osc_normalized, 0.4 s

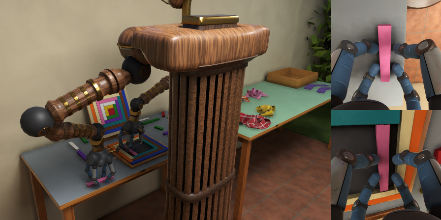R 443 57 836, 1 24 -97, 72 67 17, 44, tips 0 -32 178, 32 0 178, 0 32 178, -32 -1 178. L 274 353 820, 0 0 -100, -78 -63 0, 47, tips 0 34 179, 34 0 179, 0 -33 179, -34 0 179. Base. Camera -905 949 1715, 70 -62 -36, -66 -75 1

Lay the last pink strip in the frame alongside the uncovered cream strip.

[0.006, 0.127, 0.000, 0.000, 0.000, 0.000, 0.54, 0.000, 0.000, 0.000, 0.000, 0.000, 0.000, 0.000, 0.000, 0.000, 0.000, 0.000, 0.000, 0.003, 0.002, -0.020, 0.000, 0.000, 0.000, 0.60, 0.000, -0.031, 0.000, -0.027, -0.005, 0.000, 0.000, 0.014, 0.000, 0.021, 0.002, 0.000, 0.000, 0.000, 0.000]
